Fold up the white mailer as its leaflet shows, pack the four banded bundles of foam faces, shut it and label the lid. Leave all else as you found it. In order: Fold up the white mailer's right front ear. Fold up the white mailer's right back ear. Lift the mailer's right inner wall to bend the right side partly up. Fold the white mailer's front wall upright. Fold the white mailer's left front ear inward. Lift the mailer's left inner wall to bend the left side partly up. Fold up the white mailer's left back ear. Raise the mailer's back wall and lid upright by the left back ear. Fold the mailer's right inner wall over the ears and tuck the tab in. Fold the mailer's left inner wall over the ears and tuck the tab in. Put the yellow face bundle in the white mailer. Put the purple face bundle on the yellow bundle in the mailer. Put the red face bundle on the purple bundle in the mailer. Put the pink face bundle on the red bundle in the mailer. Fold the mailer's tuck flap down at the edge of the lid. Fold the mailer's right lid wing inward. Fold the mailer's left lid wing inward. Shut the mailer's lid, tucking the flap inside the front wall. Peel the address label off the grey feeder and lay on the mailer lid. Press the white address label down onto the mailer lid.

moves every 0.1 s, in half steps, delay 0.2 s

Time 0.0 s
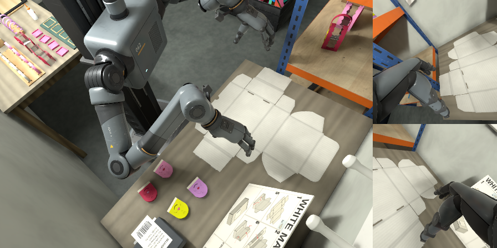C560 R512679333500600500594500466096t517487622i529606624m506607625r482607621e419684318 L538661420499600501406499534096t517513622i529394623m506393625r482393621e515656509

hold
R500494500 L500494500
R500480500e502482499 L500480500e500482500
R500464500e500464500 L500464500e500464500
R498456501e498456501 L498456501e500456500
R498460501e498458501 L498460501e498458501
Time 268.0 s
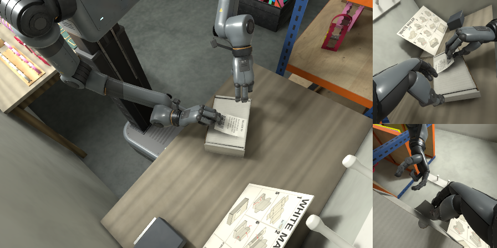C560 R501688357588544479543410490000t517542623i524554624m506554624r486542557e375651395 L523680381500600500490500600051t517487624i527420625m506420624r487460566e522589484

hold
hold
R497500502500498500500 L497504473500504500500
R496500505 L497506446500508500500
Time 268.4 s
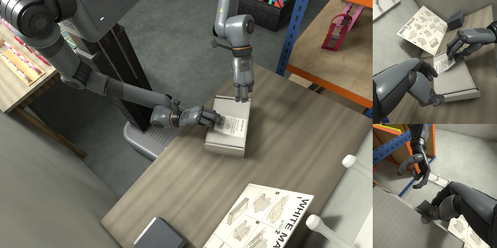C560 R501689357588544479543410490000t517542623i524554624m506554624r486542557e375651394 L523680381500600500490500600051t517487624i527420625m506420624r487460566e522589484

R496500505501498502500 L496508418500512500500
R496500505 L495512402500514500500
R495502503500498500500 L495520397502514499500
R498500501 L496528408502514499500e479492383
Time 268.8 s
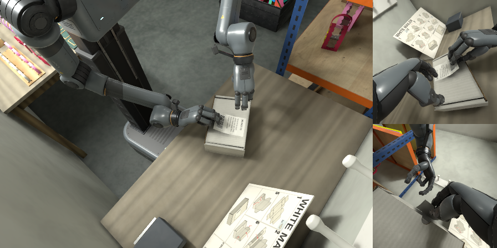C560 R501689358588544480543410491000t517542623i524554624m506554624r486542557e374651394 L523681371500600500495500600051t517487624i527420625m506420624r487460566e523589474

L497540443e478508419
L500548477
L503546501498500501500
L503530505
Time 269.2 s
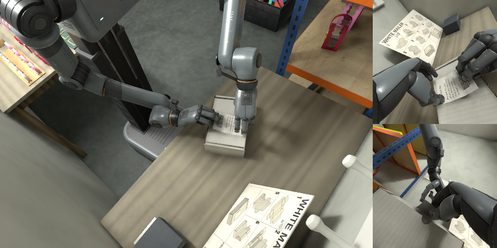C560 R500689358588544481543410491000t517542623i524554624m506554624r486542557e374651394 L522687352500600501505499600051t517487624i527420625m506420624r487460566e520589450

R501500502 L501516502
Rt502511496i499491497m500493497 Lm500500501
R499502498
Lt500498500
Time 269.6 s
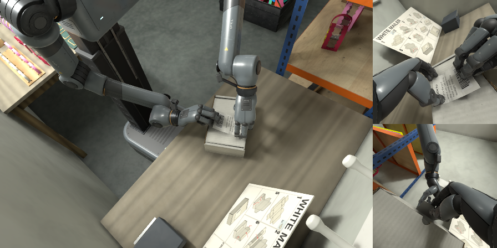C560 R500689358588544481543410491000t517541623i524554624m506554624r486542557e374651394 L522693352500600500505500600051t517487624i527420625m506420624r487460566e518593448

Rt501509497i500494498m500495498 L500514504
R501498497t501503499i500498499m500498499 L500512504m500498502
R501496497t500499500i500501500m500501500 L500508504t500497500
R499494498t500499500i500502500m500502500 Lt500496500
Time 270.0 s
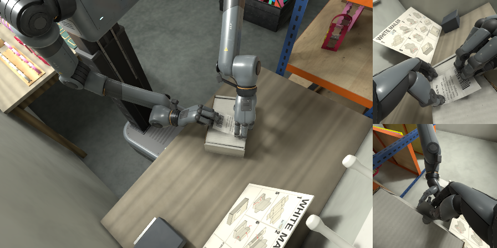C560 R500689358588544481543410491000t517541623i524553624m506553624r486542557e374651394 L522693352500600500505500600051t517488624i527420625m506421624r487460566e518593448

R500492500t500498500i500502500m500502500 Lt500497499
R500490500t500498500i500503500m500503500 Lt500498499m500497501
R500490500t500495500i501506500m500506500r500499502
R499490498t500488499i501511500m500511500r500499505 Lt500501500m500496501
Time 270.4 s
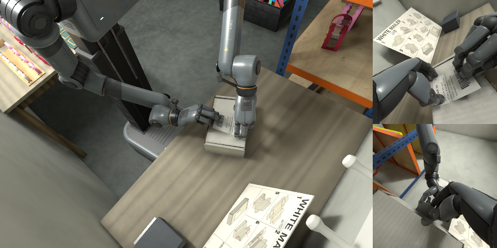C560 R500688358588544481543410491000t517539624i524555624m506555624r486542557e373651394 L522693352500600499505501600049t517486624i527420625m506421624r487460566e518593449

Rt500488499r500499505
R498496501t500490498r500499506
R498498501t500494499r500499505 Lt499502501m500495502
Rr500499504
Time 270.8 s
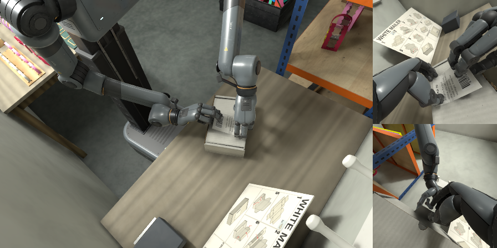C560 R500686358588544481543410491021t517527624i525565624m506565624r487541561e373651394 L522693352500600499505501600048t517485623i527420625m506421624r487460566e518593449

Rt501500500
Rt501502500r500500501
R498500501t501503500r500500501
R488500503t501503500 Lm500495502
